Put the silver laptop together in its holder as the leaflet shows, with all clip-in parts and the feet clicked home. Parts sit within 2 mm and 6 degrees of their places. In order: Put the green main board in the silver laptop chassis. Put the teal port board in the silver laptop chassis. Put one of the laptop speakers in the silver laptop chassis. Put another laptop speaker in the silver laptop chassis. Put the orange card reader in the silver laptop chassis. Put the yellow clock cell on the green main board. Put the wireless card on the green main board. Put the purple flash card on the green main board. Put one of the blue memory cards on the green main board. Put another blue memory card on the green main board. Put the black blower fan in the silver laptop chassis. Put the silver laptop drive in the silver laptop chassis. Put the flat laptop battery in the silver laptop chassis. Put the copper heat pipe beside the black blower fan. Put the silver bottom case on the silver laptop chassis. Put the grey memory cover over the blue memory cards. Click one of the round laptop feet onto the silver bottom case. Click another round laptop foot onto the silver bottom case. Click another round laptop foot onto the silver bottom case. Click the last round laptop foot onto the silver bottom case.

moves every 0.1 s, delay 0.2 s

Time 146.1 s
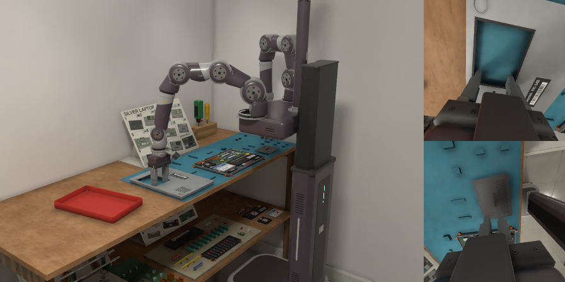C517 R571677833499600500582501443018e573551828 L443694715500600500561500579056e467570715

R503499504
hold
hold
R501499500
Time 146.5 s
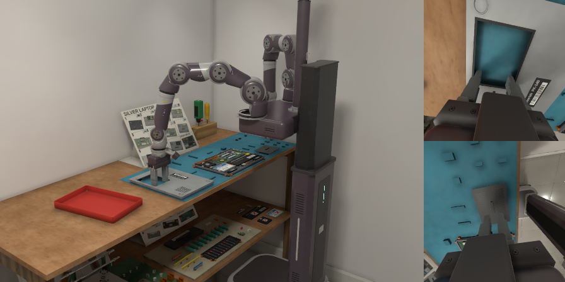C517 R575677836500600500582500443018e578551829 L443694715500600500562500579056e467570715

hold
L501499500500500500515
hold
L501499500
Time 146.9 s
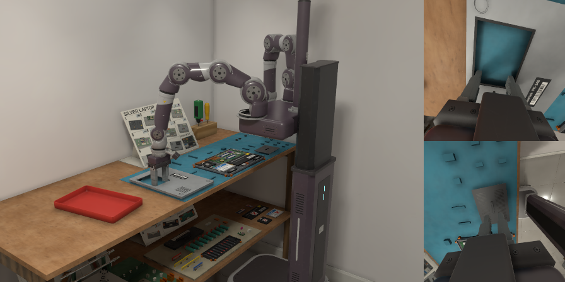C517 R575677836500600500582500443018e579550828 L443694715500600500562500579056e467570715

hold
L501494500500500500506
L501484500
L505473505500502500500
L514465514500507500500
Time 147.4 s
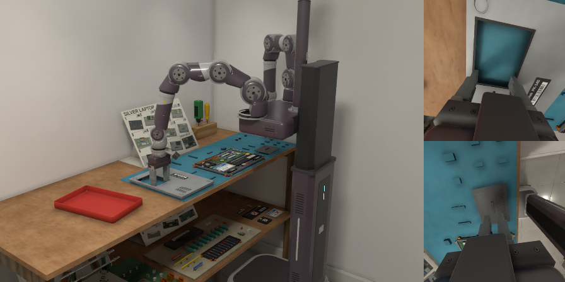C517 R574677836500600500582500443018e579550828 L443693715500600500562500579070e467570715

L525467527500514500500
L534479539500520499500
L540491545500524499500
L543497548500525499500
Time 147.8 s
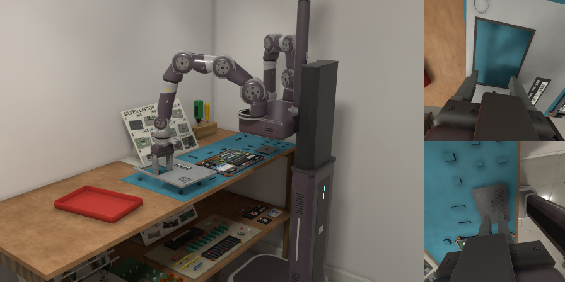C517 R574677836500600500582500443018e579550828 L447681721499600500569501572070e472557719

L543499548501525499500
L544499548501526499500
L544500547500526499500
L543499548500526499500
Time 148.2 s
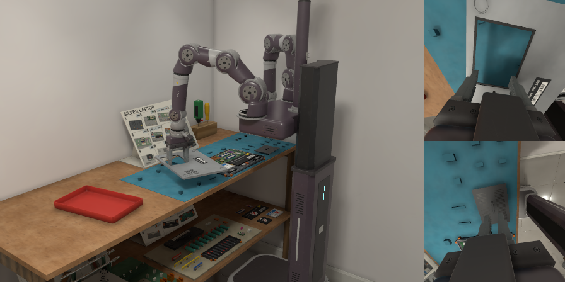C517 R574677836500600500582500443018e579550828 L464679740499600500590501545070e479553735

L543499548500525499500
L543499547500525500500
L543499547500526500500
L542499547500526500500
